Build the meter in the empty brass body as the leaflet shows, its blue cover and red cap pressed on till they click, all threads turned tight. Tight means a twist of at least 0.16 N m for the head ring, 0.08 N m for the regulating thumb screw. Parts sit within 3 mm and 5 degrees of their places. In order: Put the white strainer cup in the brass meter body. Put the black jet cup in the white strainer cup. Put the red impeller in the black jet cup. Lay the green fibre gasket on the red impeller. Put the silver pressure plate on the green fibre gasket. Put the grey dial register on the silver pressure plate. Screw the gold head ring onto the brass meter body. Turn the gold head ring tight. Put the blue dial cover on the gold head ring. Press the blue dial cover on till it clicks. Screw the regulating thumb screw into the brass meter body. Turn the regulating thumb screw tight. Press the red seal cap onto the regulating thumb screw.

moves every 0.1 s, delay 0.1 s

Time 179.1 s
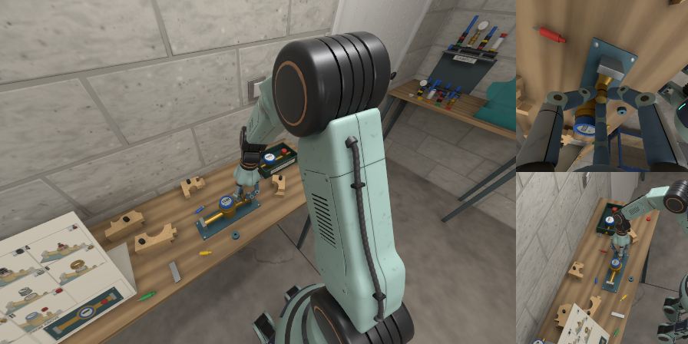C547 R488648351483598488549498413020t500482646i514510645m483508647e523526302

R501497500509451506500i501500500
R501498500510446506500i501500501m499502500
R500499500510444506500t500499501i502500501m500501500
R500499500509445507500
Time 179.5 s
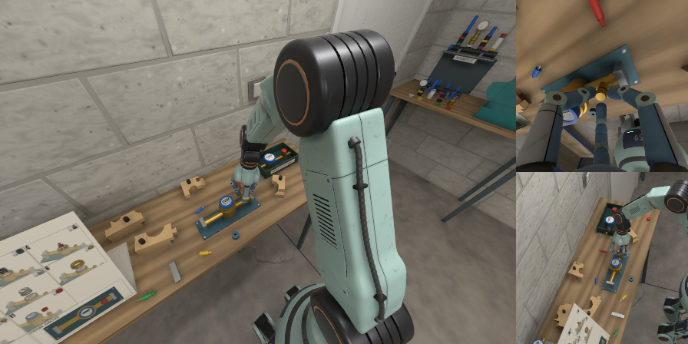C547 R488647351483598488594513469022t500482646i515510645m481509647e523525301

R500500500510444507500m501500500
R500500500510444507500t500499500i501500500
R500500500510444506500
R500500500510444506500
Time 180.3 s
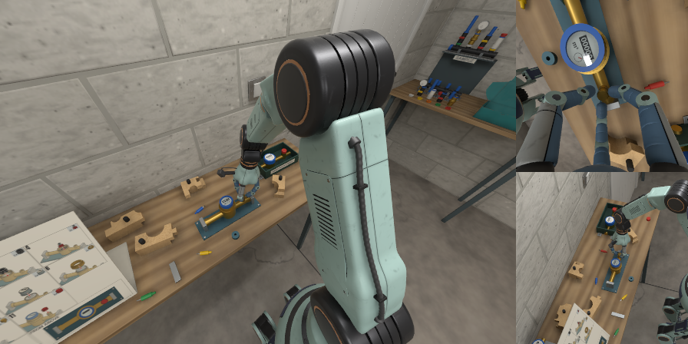C547 R488647351483598488504513599024t500480647i517510646m482510647e523525301

R500500500510444507500
R500500500510445507500
R500500501510444507500
R500500500510444506500
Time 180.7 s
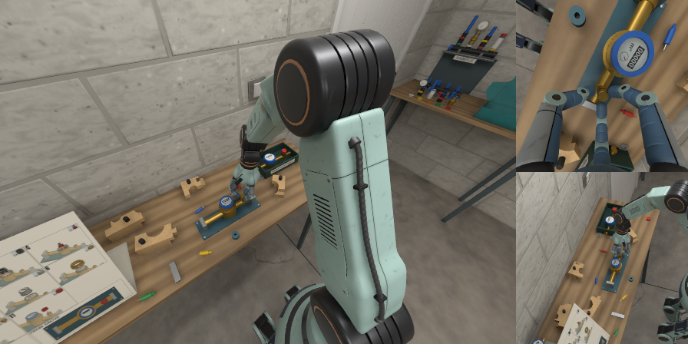C547 R488647351483598488435498576024t500480647i517510646m482510647e523525301

R500501500510445506500
R500500500510444507500
R500500500509444506500
R500500500510443506500
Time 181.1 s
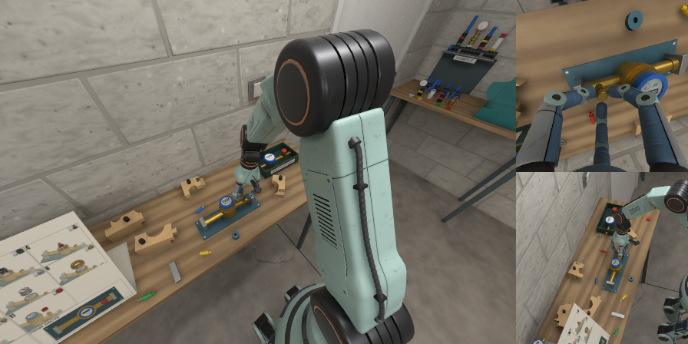C547 R488647351482598488402483502024t500480647i517510646m482510647e523525301

R500500500510444507500
R500501500510444507500
R500502500510446506500
R500502500508456505500
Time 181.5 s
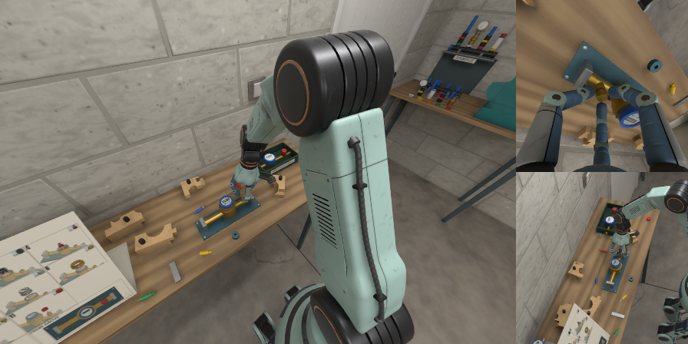C547 R488647351483598488436479426024t500480647i517510646m482510647e523525301

R500501500506468504500
R500501500503483502500
hold
R500500500500499500500
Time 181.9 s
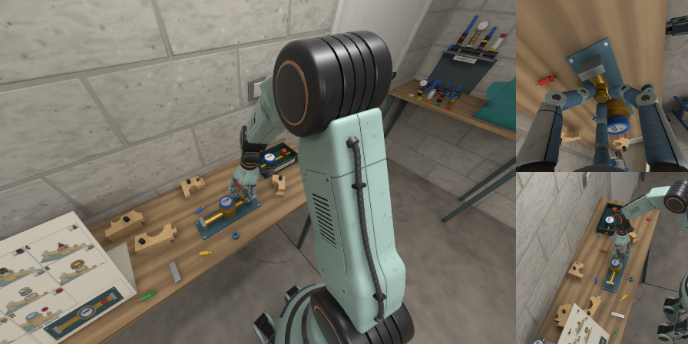C547 R488648351483598488471483406024t500480647i517510646m482510647e523525302

hold
hold
R500500500500502500500t500505500i497498501m505498500
hold
R500500500499502500500t500505500i496498500m505498500
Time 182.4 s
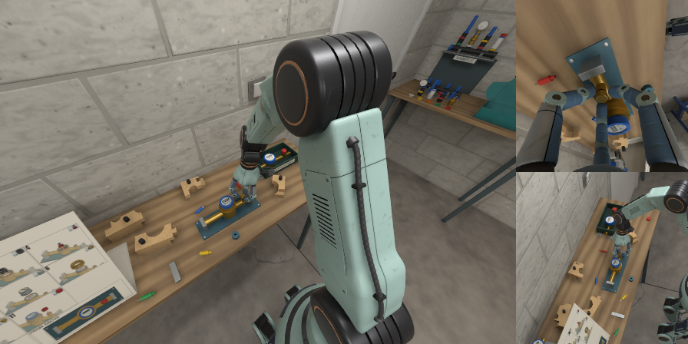C547 R488648351483598488470483406022t500481647i516510646m483509647e523525302

R500500500499503499500t500505500i495497500m501500500
R501500500498512498500t500501500i495497500m500500499
R500500500496524497500t500502499i498499499m504498498
R500500500493539496500t500506497i493496495m511493495
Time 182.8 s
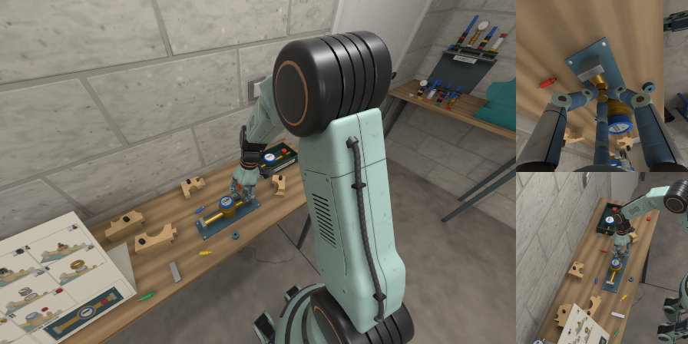C547 R488648351483598488462482409016t500485647i513508648m485509648e523525302

R500500500491550494500t500510495i488494492m515490492
R500500500490554493500t500510495i487494492m514490492
R500500500490556493500t500511495i485494492m515488492
R500500500490557494500t500512494i483493490m515487490
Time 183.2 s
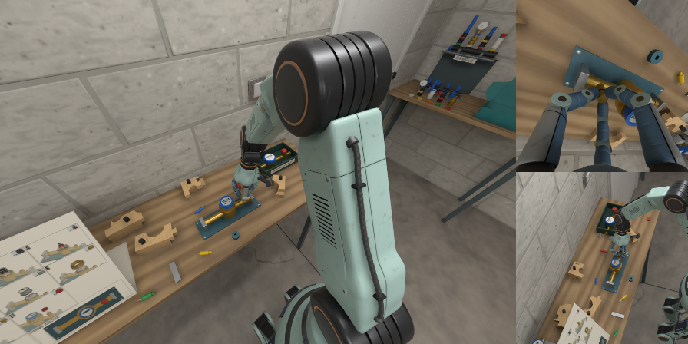C547 R488648351483598488412479457013t500487646i513506647m487509647e523525302

R501500500490556494500i482493490
R501500500490555493500
R501500500490556493500i481494489m514487491
R501500500490556493500
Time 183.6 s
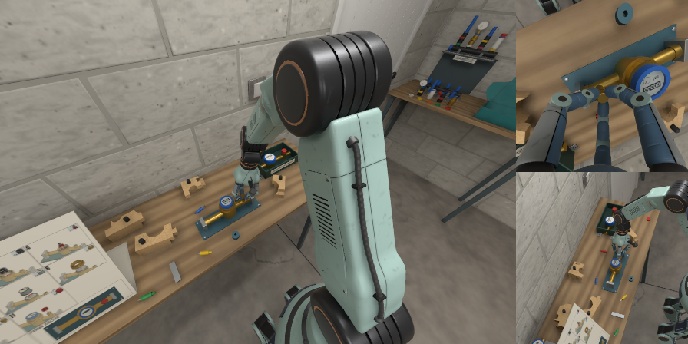C547 R488648351483598488409489540012t500487646i514505647m489509646e523525302

R501500500490556494500i480495489m512487493
R501500501490555494500
R501500501489556494500
R501500500489557494500t500513493i479496489m510487493
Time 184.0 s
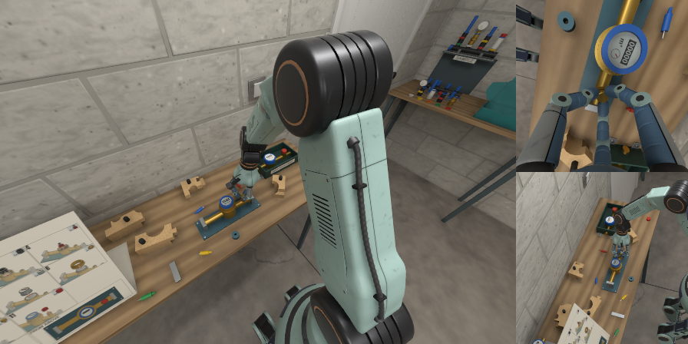C547 R488648351483598489468505595012t500486647i514505647m489508645e523525302

R501500500489556493500
R501500500489556493500
R502500500490556494500
R502500499490556494500
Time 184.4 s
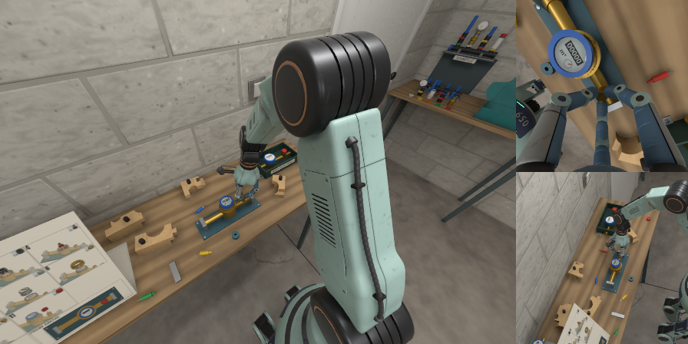C547 R488648351483598488550519584012t500485647i513505646m488507645e523526302

R501500499490556494500t501515492i481498490
R501500499489556493500
R501500499489556493500
R501500498490557493500i485496492m515492492
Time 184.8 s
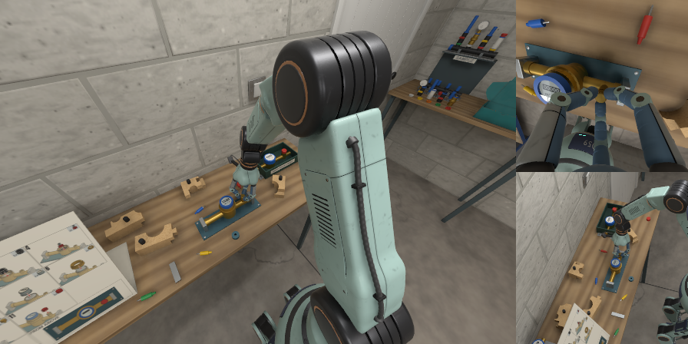C547 R488648352483598488597519516012t500485647i510506645m486505646e523526302

R501499498490556494500
R501499498490556494500t501515492i488493494m518493491
R501500498490554494500
R500499498492544495500
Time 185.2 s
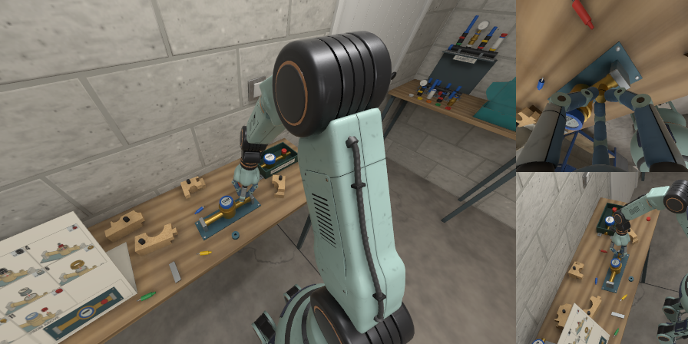C547 R488648352483598488576506436012t500486646i509508644m484505647e523525302

R500500499494532496500
R500500499496518498500i487492493m519491490
hold
hold
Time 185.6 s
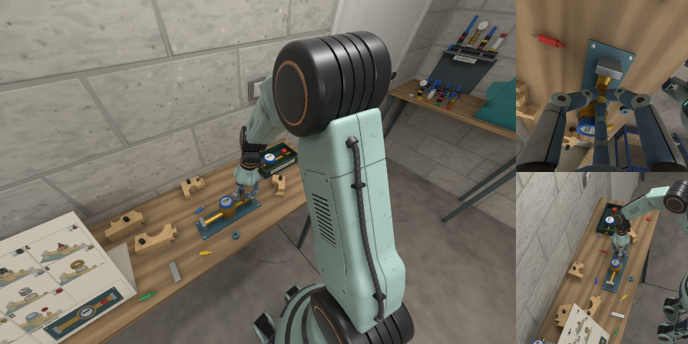C547 R488648352483598488536495407012t500486646i510508645m485506648e523525302

R500500499500498500500t500510495i490493494m515493492
Rt500504499i497498499m505498498
R500500499500498501500t500499500i501501500m499501500
R500500499500496501500t500497500i503502500m497502500
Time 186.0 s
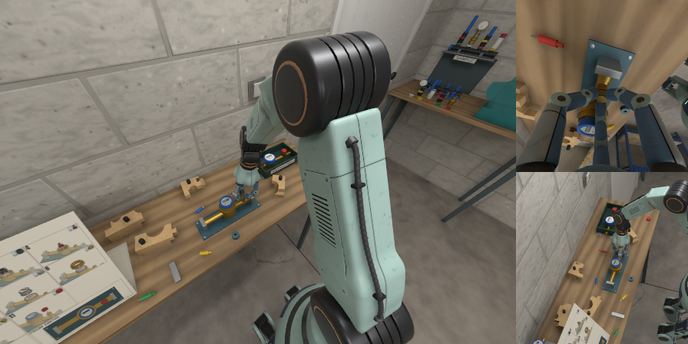C547 R488648351483598488537495407013t500486646i510508645m485506648e523525302

R500499499502488501500t500496500i504502500m496502500
R500499500504476503500i503502500
R500498500507461505500t500498499m498501500
R500498500509450506500i502500500m499502499
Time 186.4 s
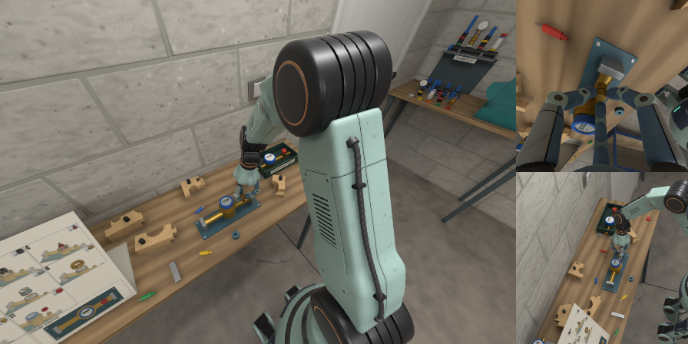C547 R488648351483598488554499416021t500482647i514510646m481508648e523525302

R500499500510445507500t500499500i502500501m501501499
R500500500510444507500i502500501m502501499
R500500500510445506500i502500501
R500500500510444506500
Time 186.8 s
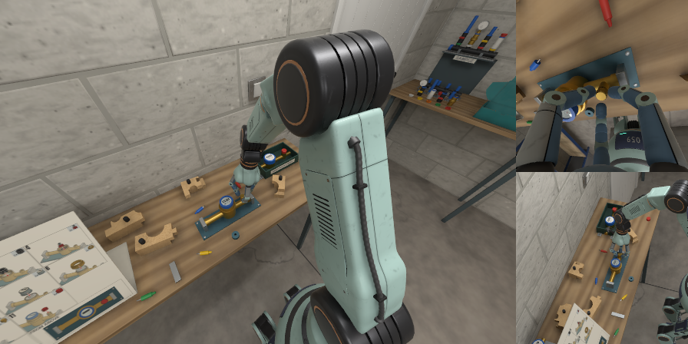C547 R488647351483598488597515480024t500480646i516510646m481510647e523525301

R500500500510443507500
R500500500509444507500
R500500500510444507500
R500500501510444507500
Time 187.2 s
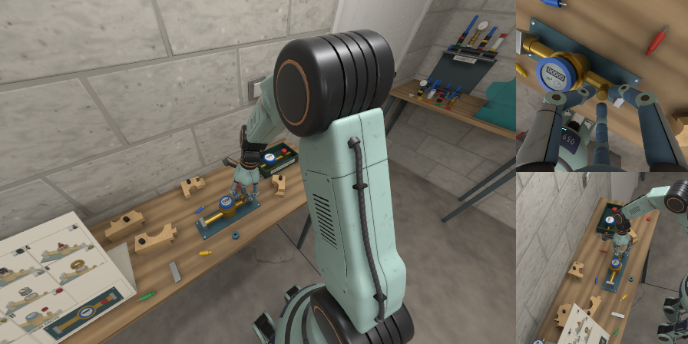C547 R488647351483598488577521560024t500480646i517510647m482510647e523525301

R500500500510444506500
R500501500510444506500
R500500500510445507500
R500500500510444507500
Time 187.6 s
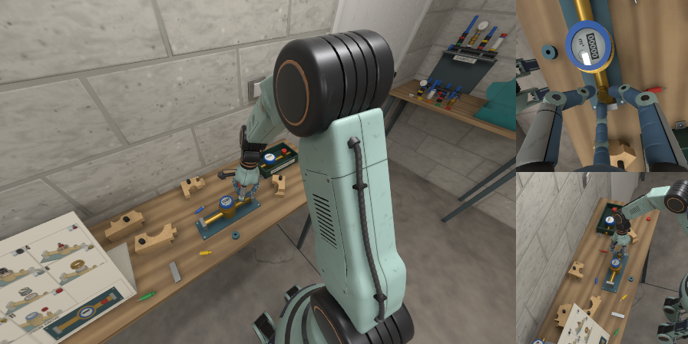C547 R488647351483598488493511599024t500480646i517510647m482510647e523525301

R500500500510444506500
R500500500509444506500
R500500500509444506500
R500500500510444507500
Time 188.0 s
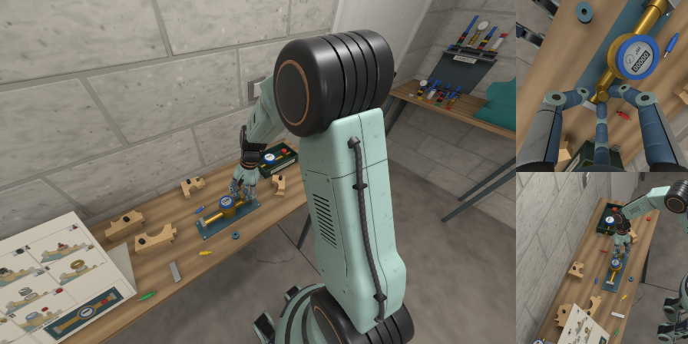C547 R488647351483598487421494561024t500480646i517510647m482510647e523525302

R500500500510445507500
R500500500510445507500
R500500500510444506500
R500500500510444506500
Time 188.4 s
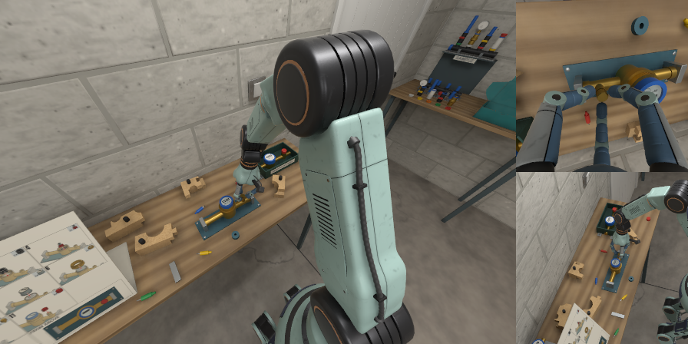C547 R488647351482598488402481491024t500480646i517510647m482510647e523525301

R500501500510445507500
R500501500510446507500
R500502500508455505500
R500502500506468503500
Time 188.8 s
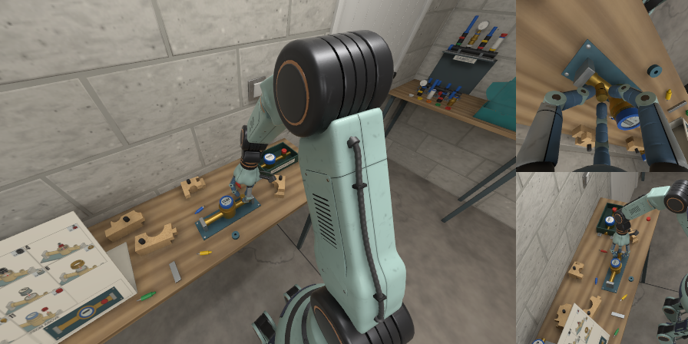C547 R488647351482598488451481415024t500480646i517510647m482510647e523525302

R500501500503483502500
hold
R500500500500499500500
hold
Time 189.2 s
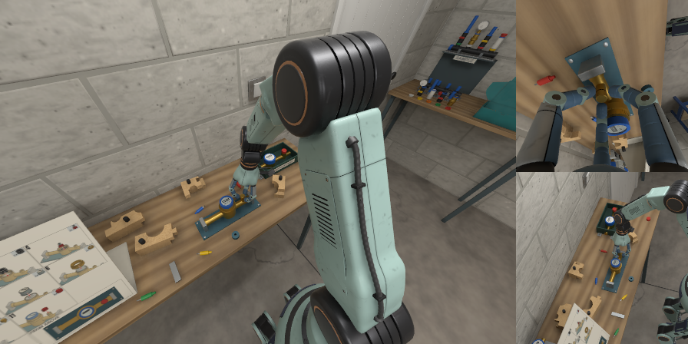C547 R488648351483598488471483406024t500480646i517510647m482510647e523525302

R500500500t500505500i496497500m505497500
R500500500500502500500
Rt500505500i496497500m506497500
R500500500500502500500t500505500i495497500m501500499
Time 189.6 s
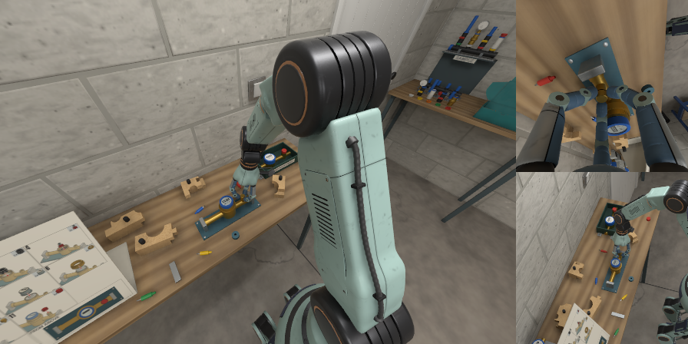C547 R488648351483598488470483406016t500484647i514508647m485508648e523525302

R500500500499503499500t500499500i495497500
R501500500497512498500t500503499i496498498m507496497
R500500500496524497500t500508496i491495494m514492494
R500500500494539496500t500510495i489494493m516491492
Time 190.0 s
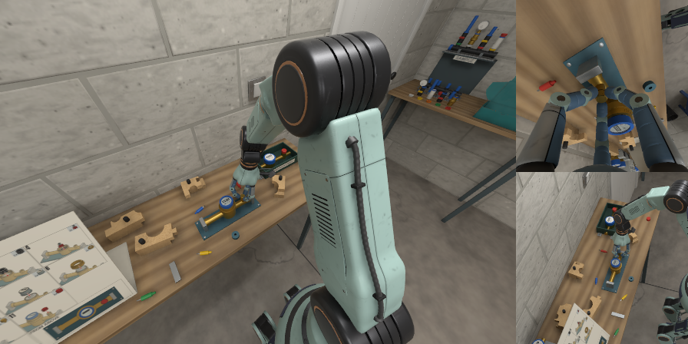C547 R488648351483598488452481414014t500486647i512506647m486509647e523525302

R500500500491550494500m514490492
R500500500490555494500i487495493m513489492
R500500500490556494500t500510495i485495491m514487491
R501500500490556493500t500511494i483494490m515486490
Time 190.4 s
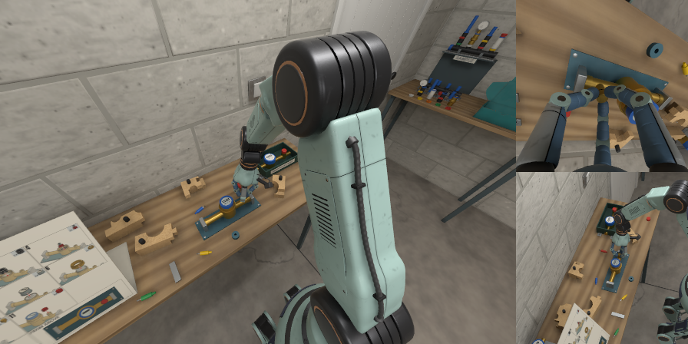C547 R488648351482598488408479467013t500486646i513505647m488509647e523525302

R501500501490556493500t500512494i482494489
R501500501490556493500i481494489
R501499500490556494500m513485491
R501499500490556494500
